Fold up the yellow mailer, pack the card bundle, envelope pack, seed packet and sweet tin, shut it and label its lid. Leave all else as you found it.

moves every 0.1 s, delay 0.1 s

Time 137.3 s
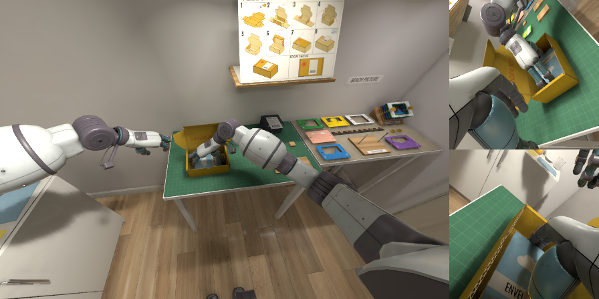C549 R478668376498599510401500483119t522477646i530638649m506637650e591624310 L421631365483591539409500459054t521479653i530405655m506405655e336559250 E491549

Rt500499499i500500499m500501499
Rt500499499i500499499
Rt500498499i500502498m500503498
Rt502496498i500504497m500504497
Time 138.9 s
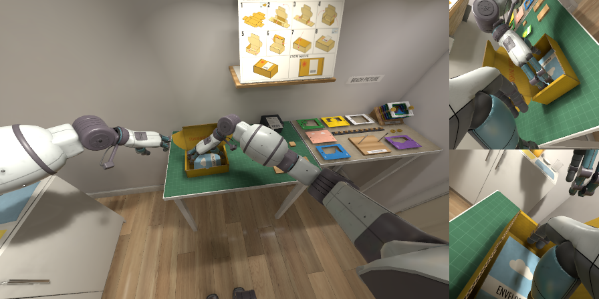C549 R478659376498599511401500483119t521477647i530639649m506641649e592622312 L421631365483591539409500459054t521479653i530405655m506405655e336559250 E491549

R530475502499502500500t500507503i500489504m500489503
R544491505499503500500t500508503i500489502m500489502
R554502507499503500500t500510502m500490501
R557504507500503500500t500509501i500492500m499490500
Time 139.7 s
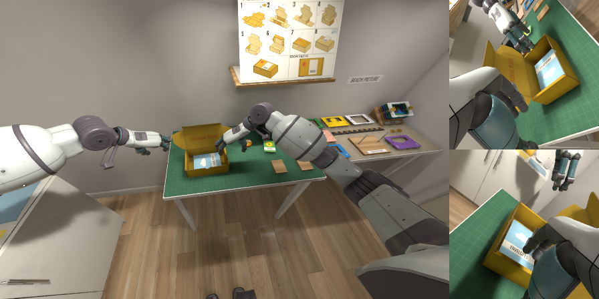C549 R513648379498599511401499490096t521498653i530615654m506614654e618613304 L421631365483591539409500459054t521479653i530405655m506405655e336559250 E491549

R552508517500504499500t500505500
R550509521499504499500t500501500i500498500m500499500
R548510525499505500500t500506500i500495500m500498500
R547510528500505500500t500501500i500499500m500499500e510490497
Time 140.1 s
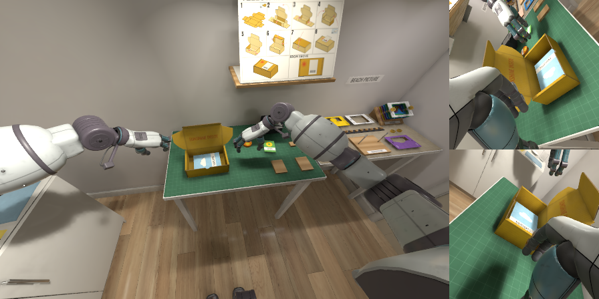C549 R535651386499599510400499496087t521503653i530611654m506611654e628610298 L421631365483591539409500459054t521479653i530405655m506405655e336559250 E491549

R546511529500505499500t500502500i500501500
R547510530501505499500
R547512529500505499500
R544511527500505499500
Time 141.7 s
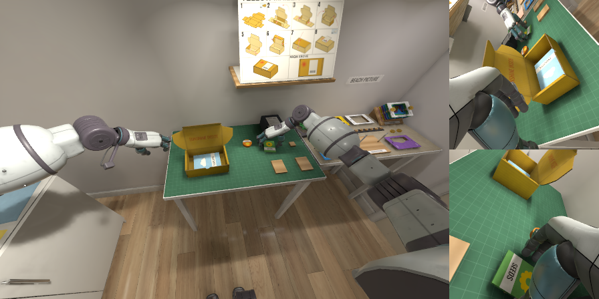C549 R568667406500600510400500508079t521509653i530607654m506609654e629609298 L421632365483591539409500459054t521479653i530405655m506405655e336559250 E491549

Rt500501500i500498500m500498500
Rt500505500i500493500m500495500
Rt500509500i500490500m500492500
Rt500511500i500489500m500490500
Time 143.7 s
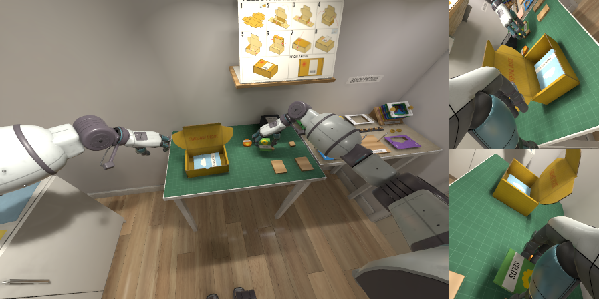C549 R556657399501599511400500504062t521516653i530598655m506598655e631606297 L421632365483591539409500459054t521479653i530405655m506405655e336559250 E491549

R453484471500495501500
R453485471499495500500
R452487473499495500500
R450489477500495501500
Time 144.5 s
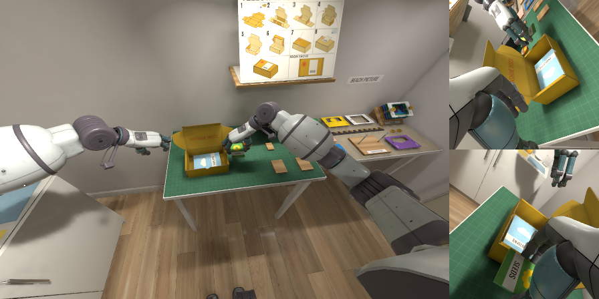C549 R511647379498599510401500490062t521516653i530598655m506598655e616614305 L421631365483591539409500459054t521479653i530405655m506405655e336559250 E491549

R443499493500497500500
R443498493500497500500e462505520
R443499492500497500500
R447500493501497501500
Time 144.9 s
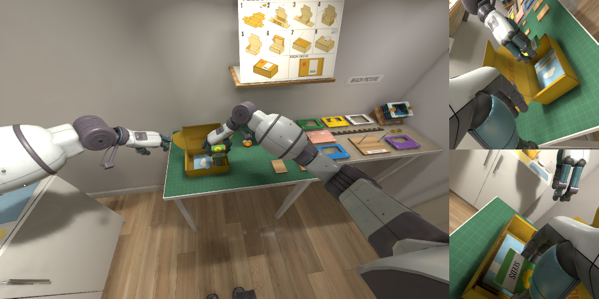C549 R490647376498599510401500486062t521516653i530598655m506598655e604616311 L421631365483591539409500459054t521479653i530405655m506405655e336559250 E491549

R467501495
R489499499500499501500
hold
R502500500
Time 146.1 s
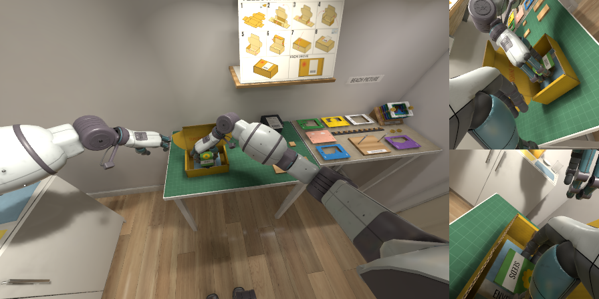C549 R477662375498599510402500483062t521516653i530598655m506598655e591623312 L421632365483591539409500459054t521479653i530405655m506405655e336559250 E491549

R500506500t500502500i500499500m500499500
Rt500499500i500501500m500501500
hold
Rt500499500i500501500m500501500
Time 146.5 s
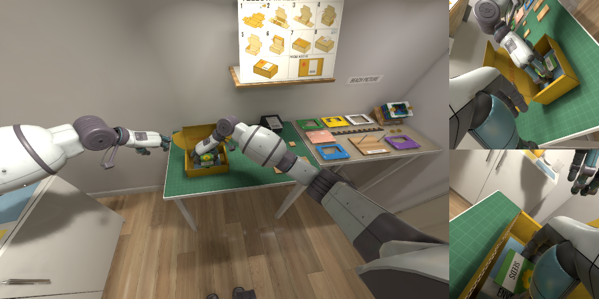C549 R477663376497599510402499482064t521514653i530598655m506599655e591623312 L421632365483591539409500459054t521479653i530405655m506405655e336559250 E491549

Ri500502500m500502500
Rt500497500i500504500m500503500
Rt500493500i500510500m500507500
Ri500512500
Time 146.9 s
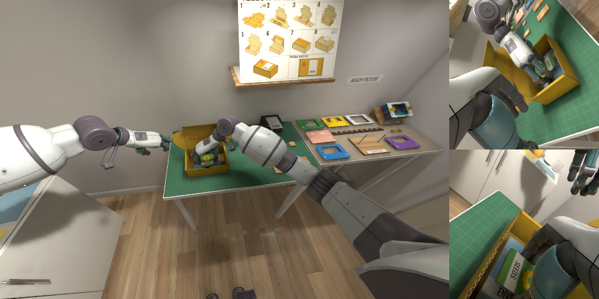C549 R477664376497599510402499482068t521512653i530600655m506602655e591623312 L421632365483591539409500459054t521479653i530405655m506405655e336559250 E491549

Rt500497500i500511500
Rt501500500i500507499m500502500
hold
Rt500501500i500501500
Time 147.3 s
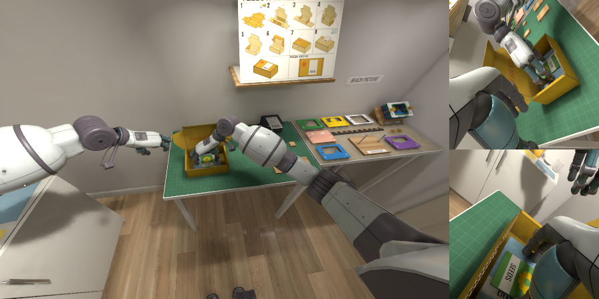C549 R477664376497599510402499482081t521508653i530611654m506607655e591623312 L421632365483591539409500459054t521479653i530405655m506405655e336559250 E491549

Rt500501500
Ri500499500
R499497500t500502500i500499500m500498500
R500478500t500504500i500495500m500496500
R502457500i500494500
R510453500i500494500
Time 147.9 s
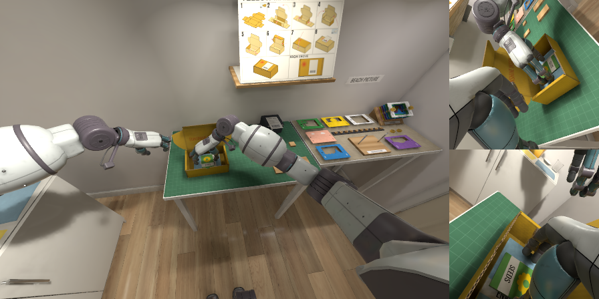C549 R477658375498599510402499482075t522511653i530608654m506605655e592620314 L421632365483591539409500459054t521479653i530405655m506405655e336559250 E491549

R520466500t500502500i500499500
R536483504t500506500i500497500m500498499
R548496507t500501500i500498500m500500499
R555504508t500499500
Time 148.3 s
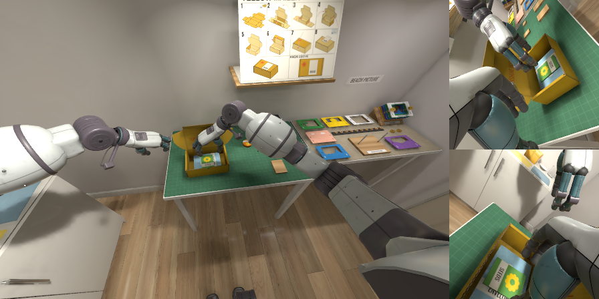C549 R485645376498599511402500482070t522514653i530605654m506603655e598617314 L421632365483591539409500459054t521479653i530405655m506405655e337559250 E491549

R556504507m500501500
R556503507
R554504508
R550508512
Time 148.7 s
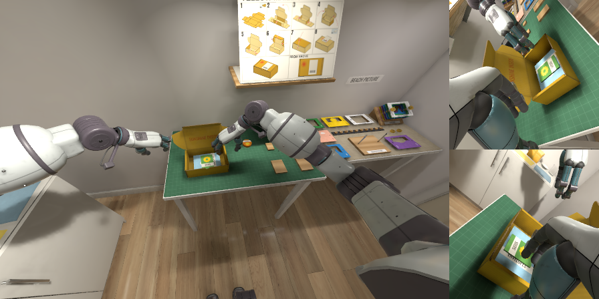C549 R508646379497599511402499482070t521513653i530603654m506603654e614613307 L421632365483591539409500459054t521479653i530405655m506405655e336559250 E491549

R544512517
R535518525
R527522533
R518522541
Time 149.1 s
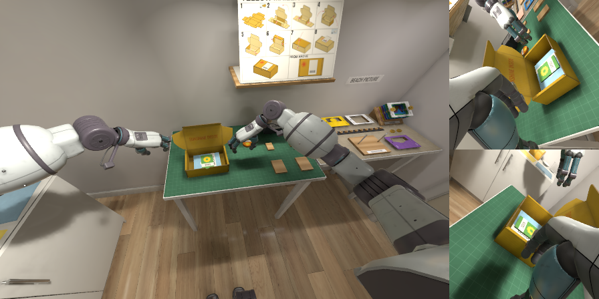C549 R527651386497599511402499482070t521513653i530603654m506603654e621611303 L421631365483591539409500459054t521479653i530405655m506405655e336559250 E491549

R513518547500500499500
R509511551
R507505549
R504501532
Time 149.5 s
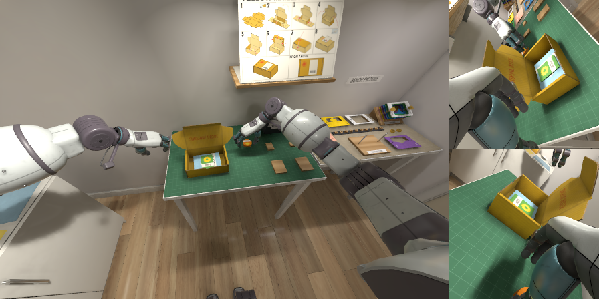C549 R534659405497599510402499482070t521513653i530603654m506603654e612610311 L421632365483591539409500459054t521479653i530405655m506405655e336559250 E491549

hold
hold
hold
hold
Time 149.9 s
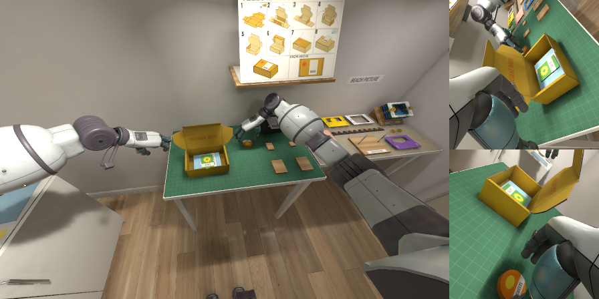C549 R535659413497599510402499482070t521513653i530603654m506603654e607608316 L421632365483591539409500459054t521479653i530405655m506405655e336559250 E491549

hold
R499501502
hold
hold
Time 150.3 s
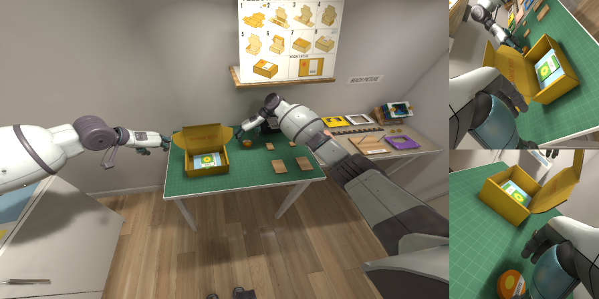C549 R535659413498599511402500483070t521513653i530603654m506603654e607608316 L421632365483591539409500459054t521479653i530405655m506405655e336559250 E491549

hold
R502511501e500500500
R503522501t500501500i500498500m500499500
R503526501t500503500
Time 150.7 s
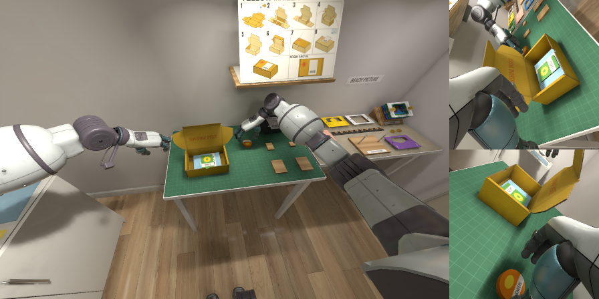C549 R535662414498599511402500483070t521513653i530603654m506603654e606609316 L421632365483591539409500459054t521479653i530405655m506405655e336559250 E491549

R501520501t500507500i500496500m500498500
R500511500t499500500i500499500m500500501
Rt500499500m500499500
Rt500497500i500501500m500499500
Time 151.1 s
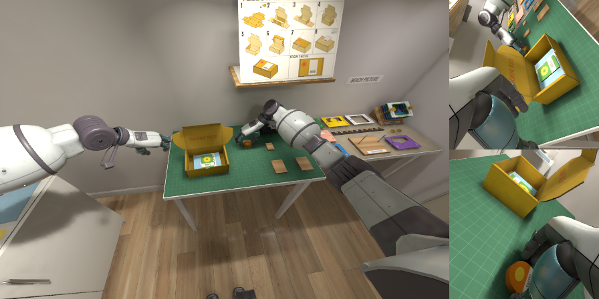C549 R536668414497599510402499483063t521517653i530600654m506602654e605610316 L421632365483591539409500459054t521479653i530405655m506405655e336559250 E491549

Rt500501500i500498500m500498500
Rt500505500i500495500m500495500
Rt500509500i500491500m500492500
Rt500511500i500488500m500490500
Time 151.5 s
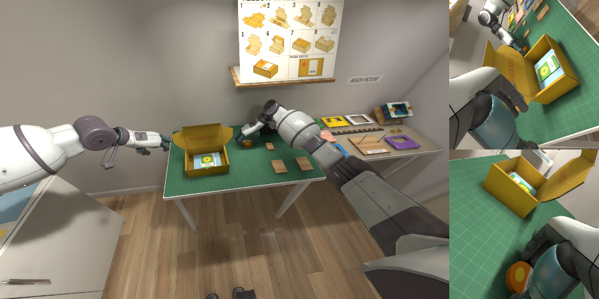C549 R536668414497599511401499483058t521519653i529598654m506597654e605611316 L421632365483591539409500459054t521479653i530405655m506405655e336559250 E491549

Rt500510500i501489500m500490500
Rt500501500i501500500m500501500
Rt501505499i500498500m500501500
Rt501510498i500495499m500500499
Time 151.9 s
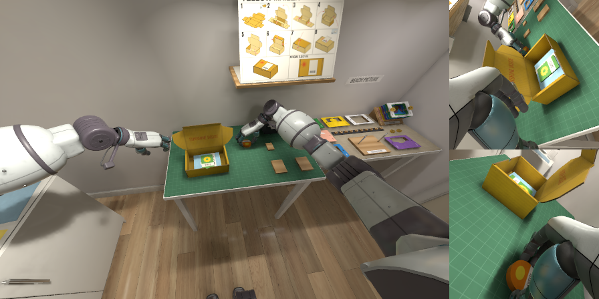C549 R536668414497599511401499483051t521522654i530594655m506593655e605611316 L421632365483591539409500459054t521479653i530405655m506405655e336559250 E491549

Rm500498499
Rt500511498i500491499m500495499
hold
hold
R500491495
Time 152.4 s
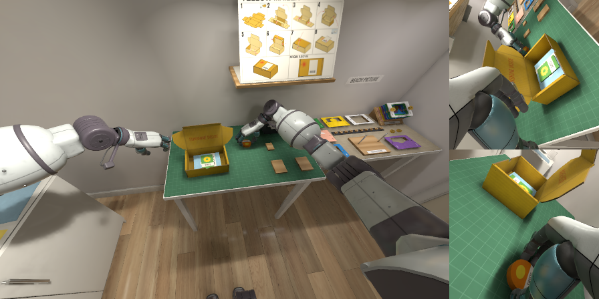C549 R536668414497599511401499483049t521524653i530594654m505593654e605611316 L421632365483591539409500459054t521479653i530405655m506405655e336559250 E491549

R499479489
R497476476
R494483463
R491486456
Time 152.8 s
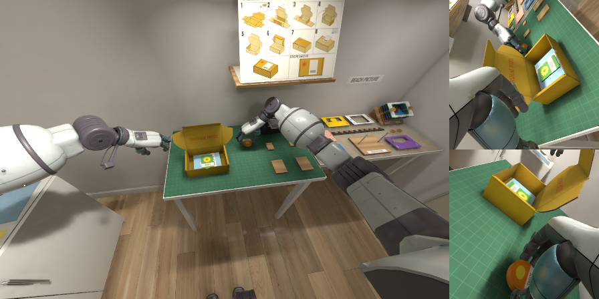C549 R535662409498599511402500483049t521524653i530593655m505592654e610610312 L421631365483591539409500459054t521479653i530405655m506405655e336559250 E491549

R489482456e526500480
R486478459e522497485
R482475463e515497490
R474477470e504499497
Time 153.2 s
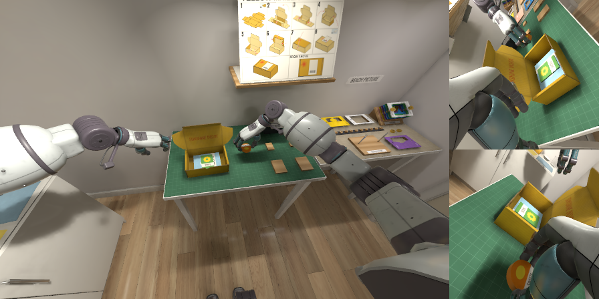C549 R530654391498599511402500483049t521524653i530593655m505592654e621610304 L421631365483591539409500459054t521479653i530405655m506405655e336559250 E491549

R466482477
R458491484
R452496489
R449498493
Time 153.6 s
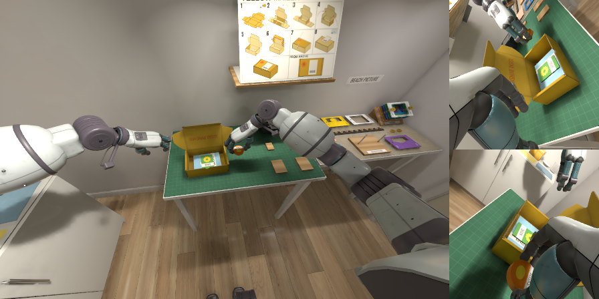C549 R517647380498599511402500482049t521524653i530593655m505592654e619611305 L421631365483591539409500459054t521479653i530405655m506405655e336559250 E491549

R448499493
R449499493
R449499493t502512498
R449500493
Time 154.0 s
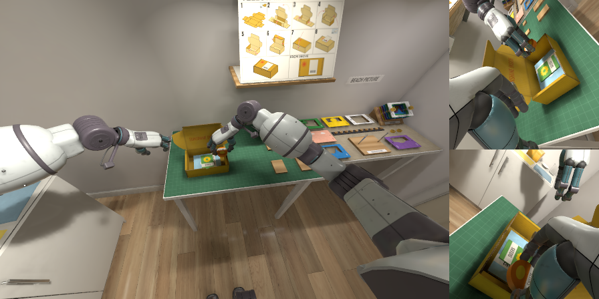C549 R495647377498599510402500482049t521524653i530593655m505592654e605615311 L421631365483591539409500459054t521479653i530405655m506405655e336559250 E491549

R452500493
R470499496
R489500498
hold
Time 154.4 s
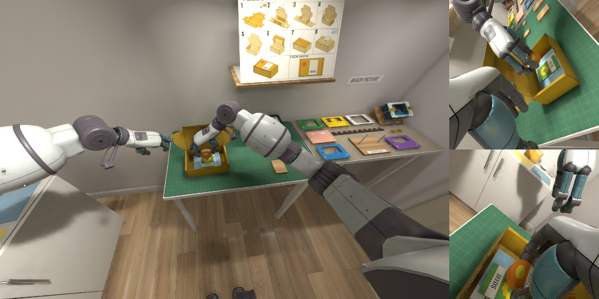C549 R477647375498600510402500482049t522524653i530594655m505592654e592618316 L421632365483591539409500459054t521479653i530405655m506405655e337559250 E491549

hold
hold
R500500500
hold
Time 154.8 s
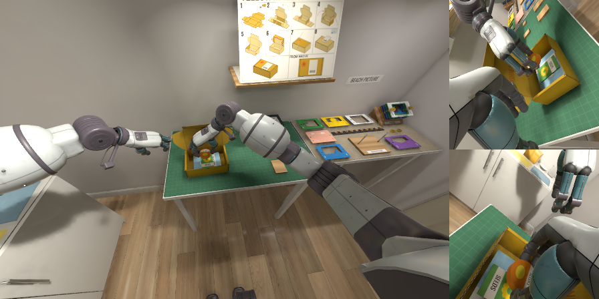C549 R477647375498599510402500482049t522524653i530594655m505592654e591618316 L421631365483591539409500459054t521479653i530405655m506405655e336559250 E491549

hold
R501499499
hold
R500500500
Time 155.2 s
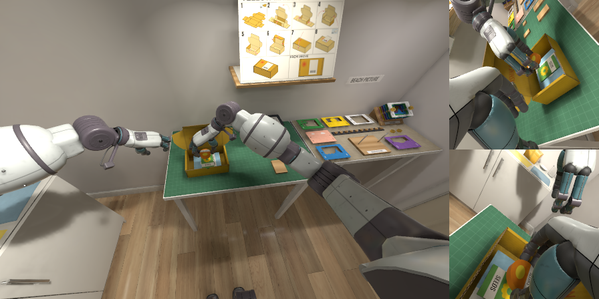C549 R477646374498599510402500482049t522524653i530594655m505592654e592618316 L421632365483591539409500459054t521479653i530405655m506405655e336559250 E491549

Rt500511498i499491498m501496499
R499508501
R499522503
R500532502
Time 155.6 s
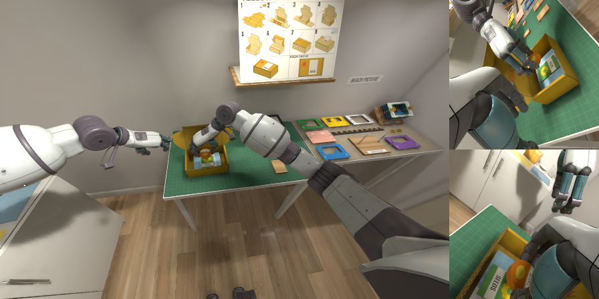C549 R477647375498599510402500482049t522523653i529593654m506592654e592618316 L421631365483591539409500459054t521479653i530405655m506405655e336559250 E491549

R500530501
R500521501
R500515500
R499509500t500506500i500496500m500499500
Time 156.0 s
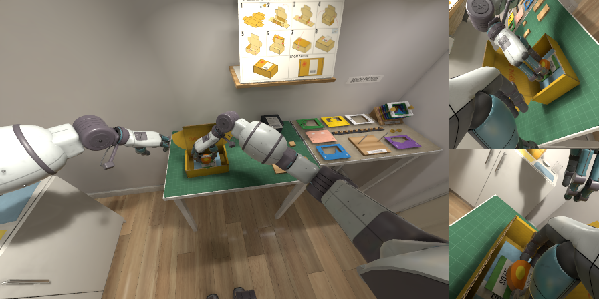C549 R477660376498599510402500482049t521523653i529593654m506592654e591622312 L421631365483591539409500459054t521479653i530405655m506405655e336559250 E491549

R499504500t500501500i500499500m500499500
Rt500499500i500501500m500501500
hold
Rt500499500i500501500m500502500
